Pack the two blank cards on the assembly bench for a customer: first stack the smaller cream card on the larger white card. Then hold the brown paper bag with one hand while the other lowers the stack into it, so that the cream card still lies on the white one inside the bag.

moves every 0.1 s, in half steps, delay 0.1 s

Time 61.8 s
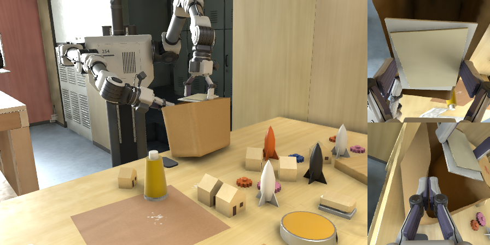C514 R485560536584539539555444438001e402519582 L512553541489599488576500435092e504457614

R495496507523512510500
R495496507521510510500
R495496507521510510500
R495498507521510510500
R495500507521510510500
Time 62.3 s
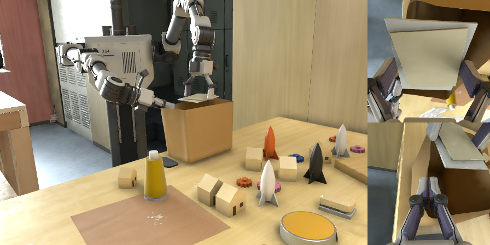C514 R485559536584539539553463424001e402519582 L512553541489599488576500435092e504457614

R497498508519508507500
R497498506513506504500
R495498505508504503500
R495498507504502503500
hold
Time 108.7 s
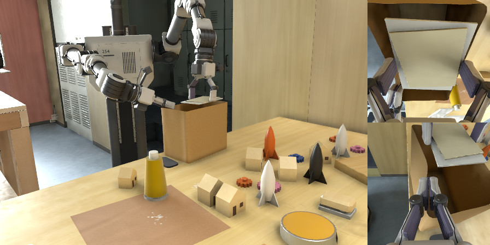C514 R485558537582541541552479417000e403521583 L515555541493599485569494428092e506458615

L497512504496500497500
L495508505
L493502507
L492498509
L492498509
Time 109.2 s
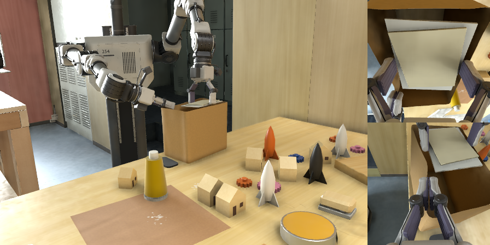C514 R485558537582541541552479417000e402521583 L514558542496598481569489428092e505457615

L495506505502500500500
L497514504504500503500
L498522500507500505500
L498524498509500508500
L499530496508500510500
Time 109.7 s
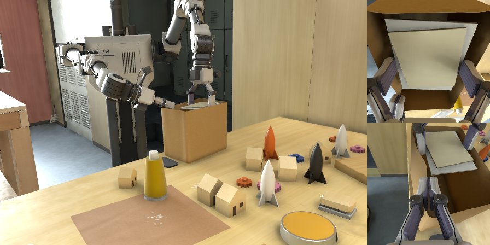C514 R485558537582541541552479417000e403521583 L514561542494598484569493428092e505459613

L499534496507500507500
L496536497
L494536499
L494534499
L496530499
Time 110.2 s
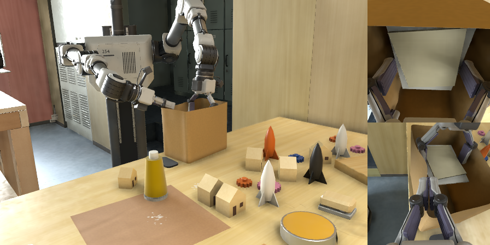C514 R485558536582541541552479417000e403521583 L514570541489599489569500428092e507467608

L498516500
L498504502
hold
hold
hold
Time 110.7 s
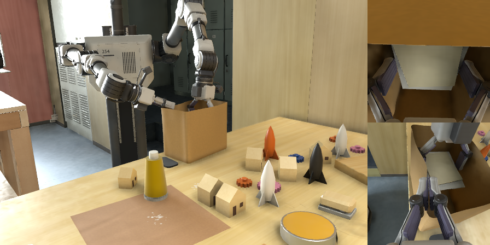C514 R485558537582541541552479417000e403521583 L513575541489599489569500428092e507469606

hold
hold
hold
hold
hold
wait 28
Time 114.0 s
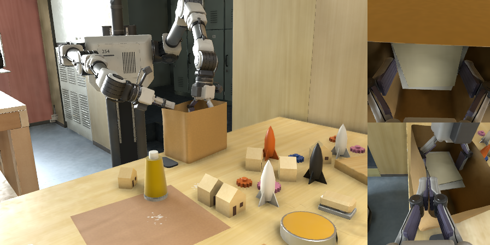C514 R485558537582541541552479417000e403521583 L513575541489599489569500428092e507469606

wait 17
L496514501
L494530499
L492548497
L493556495
L492562497
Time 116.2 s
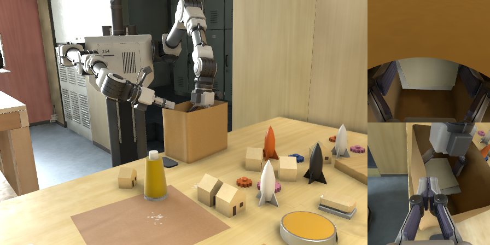C514 R485558537582541541552479417000e403521583 L513582540489599489569500428092e506473604

L494562499
L496558501
L498554502
L498540502
L498528502
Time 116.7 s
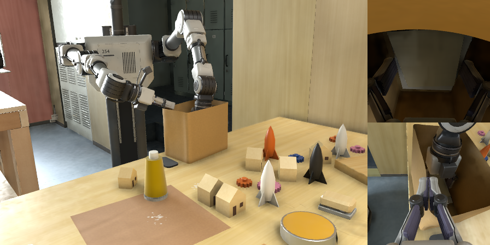C514 R485558536582541541552479417000e403521583 L512598539489599489569500428092e506485598

L498518502
L497514504
L498506502
hold
hold
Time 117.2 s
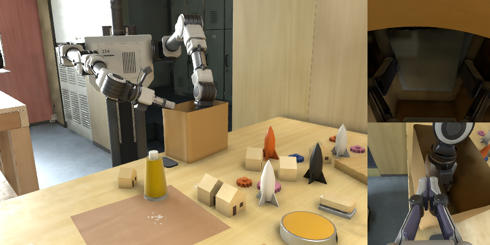C514 R485558537582541541552479417000e403521583 L512602539489599489569500428092e506489597

hold
hold
hold
hold
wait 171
L499498504500500500504
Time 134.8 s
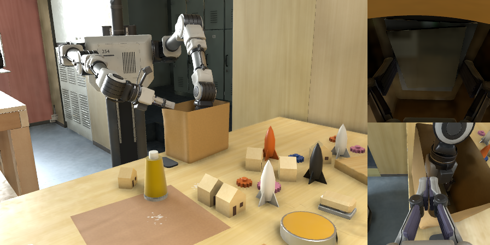C514 R485558537582541541552479417000e403521583 L512602539489599489569500428092e506489597

hold
L498498502
hold
L498494502
L498482502
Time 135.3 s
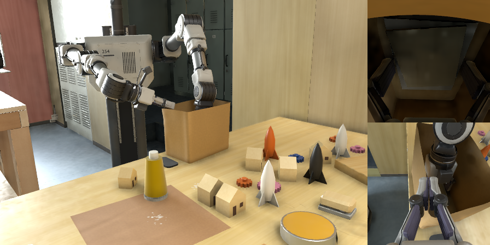C514 R485558537582541541552479417000e403521583 L512602539489599489569500428096e506489597

L498468502500500500490
L498456502500500500490
L499450504500500500490
L500444502500500500490
L498436502500500500466
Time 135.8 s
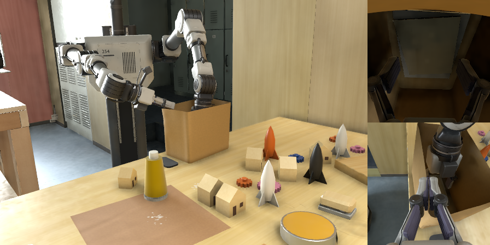C514 R485558537582541541552479417000e403521583 L512594539489599489569500428084e506483599

L498420502
L497402504500500500480
L497390504
L498382502
L498380502
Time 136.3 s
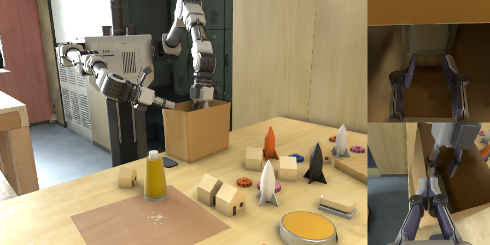C514 R485558537582541541552479417000e403521583 L512573539489599488569499428044e505469606

R495498507500500500525 L500390502502504500500
L503406505502514498500
R495498507 L506432509500524498500
L510464512500534498500
R493490507 L514488515500538498500
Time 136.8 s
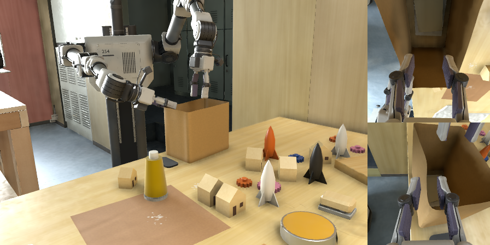C514 R485558537582541541552480417025e402523583 L513547540488599490562499422044e504457615

R489474506 L514500515500540498500
R480452500 L514500515500540498500
R467430494 L511498516500540498500
R451422487 L511498516500540498500
R438428481 L513498517500540498500
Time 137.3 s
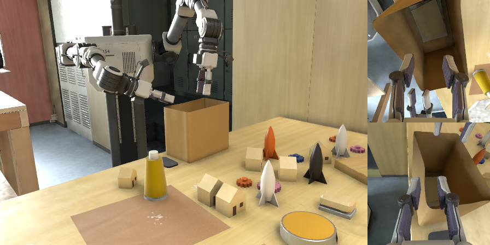C514 R482550535582541541552480417025e401512582 L517546543487599494532499405044e508457616

R437442478 L514500515500540498500
R448460485 L514498513500540498500
R469476494 L514498515500540498500
R484488501 L513498517500540498500
L513500517500540498500
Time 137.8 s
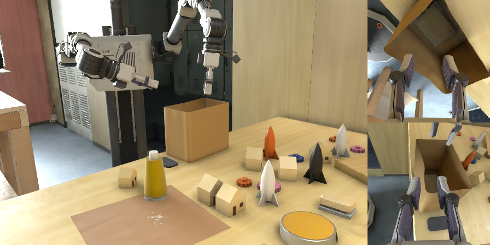C514 R470537529582541541551479417025e395503580 L521546547487599499496498400044e511458617

L514498515500540498500
L514498515500540498500
L514498515500540498500
L513498517501540496500
L513498517501538496500
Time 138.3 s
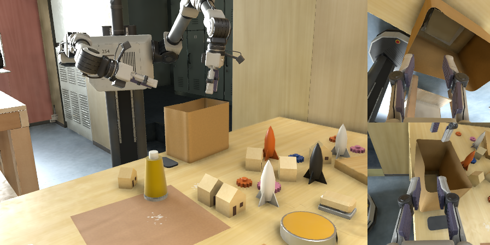C514 R470537529582541541552480417025e394503580 L525546550488599504460499408044e513458618

L512498514500538498500
L512498514500538498500
L512498512500534498500
L508498510500524498500
L503498507500514498500
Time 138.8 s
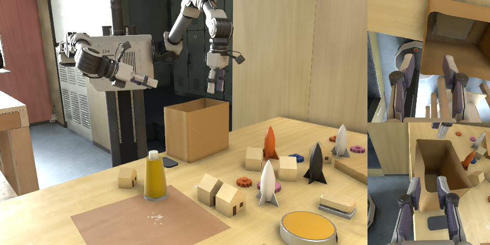C514 R470537529582541541552480417025e394503580 L529547553492599507432500427044e515458619

L499498506500506500500
hold
hold
hold
hold
L502514502500504500500
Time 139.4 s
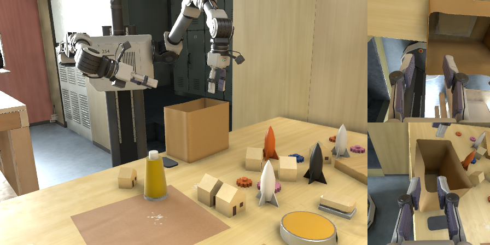C514 R470537529582541541552480417025e394503580 L530547554493599508427500431044e515458619

L504532501
L504546501500504500500
L502548502
L499544504
L497534506
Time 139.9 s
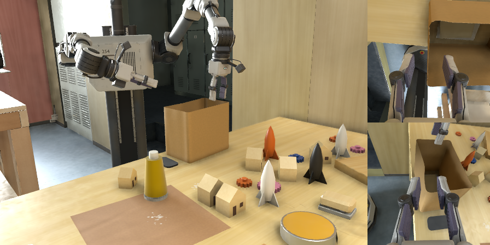C514 R470537529582541541552480417025e394503580 L531555554493599508426500433044e517462617

L495520503
hold
L498498502
hold
L498496502498500498460
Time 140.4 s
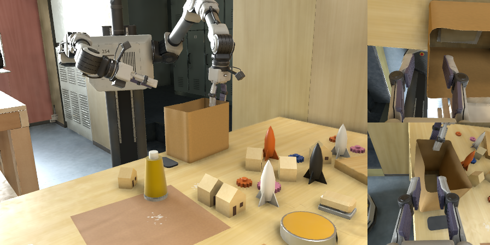C514 R470537529582541541552480417025e394503580 L531560554493599508426500433044e517464615

L498498502498500498460
L497498504500500500460
L497498504500500500476
L498498502500500500500
hold
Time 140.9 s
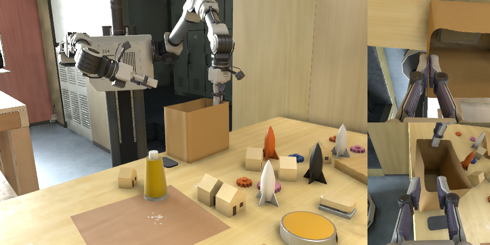C514 R470537529582541541552480417025e394503580 L531560554493600507426500433001e517464615

hold
hold
hold
hold
hold
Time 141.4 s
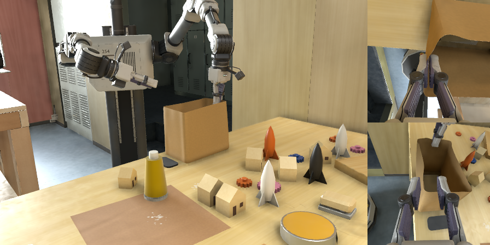C514 R470537529582541541552480417025e394503580 L531560554493599508426500433001e517464615

hold
hold
hold
hold
hold
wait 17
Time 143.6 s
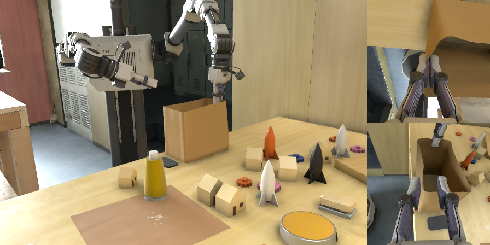C514 R470537529582541541552480417025e394503580 L531560554493599508426500433001e517464615

hold
hold
hold
hold
hold
hold
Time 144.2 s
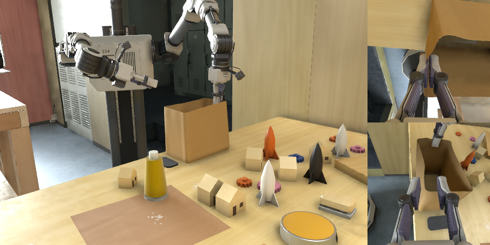C514 R470537529582541541552480417025e394503580 L531560554493599508426500433001e517464615

hold
hold
hold
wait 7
L508492512
L520486522
